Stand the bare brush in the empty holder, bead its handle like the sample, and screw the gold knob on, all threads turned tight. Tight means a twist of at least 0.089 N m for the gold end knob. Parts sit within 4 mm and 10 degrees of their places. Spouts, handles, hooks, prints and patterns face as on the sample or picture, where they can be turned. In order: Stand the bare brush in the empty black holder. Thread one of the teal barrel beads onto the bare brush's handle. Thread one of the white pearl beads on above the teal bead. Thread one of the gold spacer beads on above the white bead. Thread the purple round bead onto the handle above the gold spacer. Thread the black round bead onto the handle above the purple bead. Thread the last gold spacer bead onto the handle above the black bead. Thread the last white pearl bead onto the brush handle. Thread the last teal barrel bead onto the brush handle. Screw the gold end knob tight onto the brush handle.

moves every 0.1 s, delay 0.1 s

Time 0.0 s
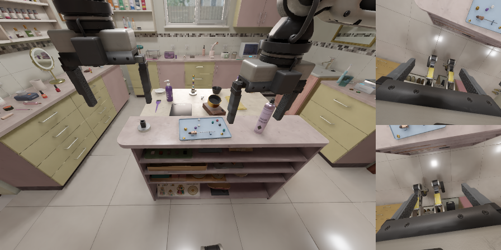C540 R539546308500600500600500510110e604503279 L462535310500600500600500510110e402492271

hold
B501500504
B504500515
B509500529
R499500501 B513501543
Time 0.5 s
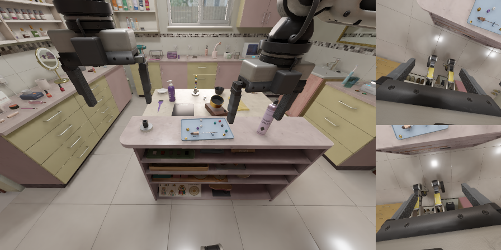C540 R538546309500600500599500511110e604503279 L461535310500600500599500511110e402492272

B516501555
L498500500 B519501564
R499500500 B521501569
B521501571
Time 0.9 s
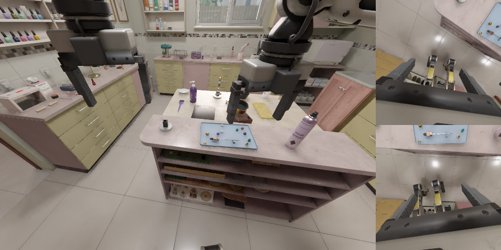C540 R541545317500600500599500513110e609502287 L463534316500600500599500513110e406492277

B521501571
L500500499 B520501568
B518501562
B515501552
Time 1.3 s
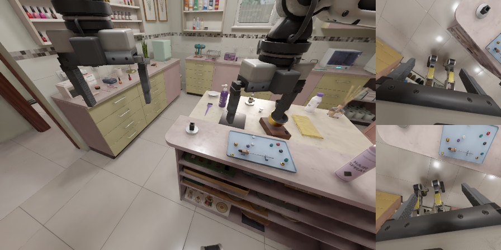C540 R535544310500600500599500512110e603500279 L458532309500600500599500513110e400490271

B512501540
L501500500 B508501526
B503500512
R502500499 L502499500
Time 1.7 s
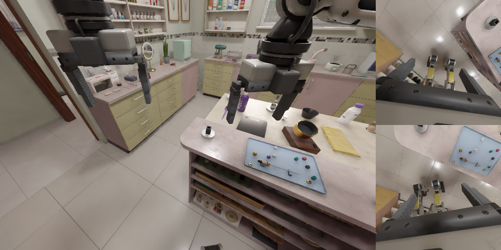C539 R540546312500600500599500511110e606502283 L463535313500600500599500511110e404492274

hold
hold
hold
hold
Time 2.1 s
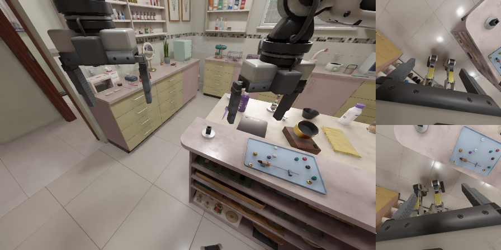C539 R541546312500600500599500510110e606503283 L463534313500600500599500511110e404492274

hold
R502503500499503501460
R505506501499507502460
R508511501498511503460
R510514502497515503460
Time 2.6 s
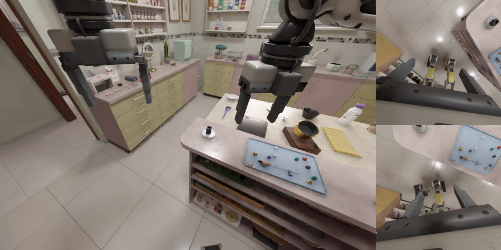C539 R542547312498600499600502505070e607504283 L464534313500600500599500511110e404492274

R511515502497517504480
R512515502497517504500
R512516502497517504500
R512516502497518504500
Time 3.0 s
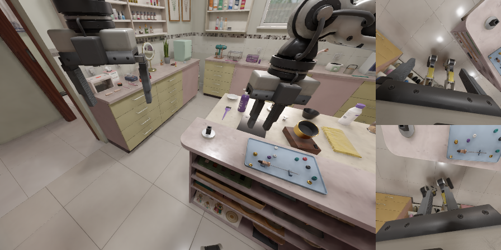C539 R547554313492600496598507481029e613509279 L463534313500600500599500511110e404492274

R512516503497518505500
R512516503497517505500
R512516502497517504500
R512516502497518504500
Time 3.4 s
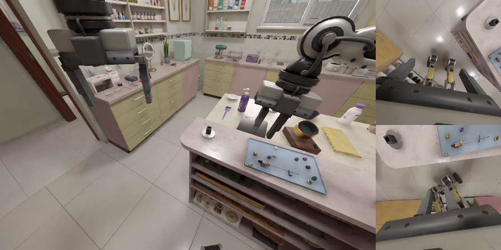C539 R552561314484598494589512455029e618516274 L463534313500600500599500511110e404492274

R512516503497518504500e509509486
R512515503497517504500
R511515504497517504500
R512516503497518504500
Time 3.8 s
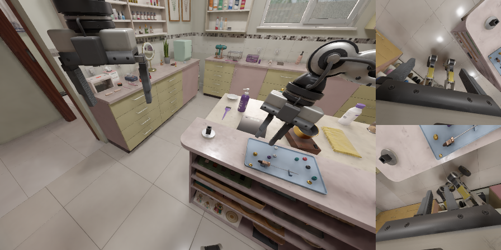C539 R557568315476597495572515433029e622520268 L463534313500600500599500511110e404492274

R512515503497518504500
R512515503497517505500
R512516504497517505500
R512516503497518504500
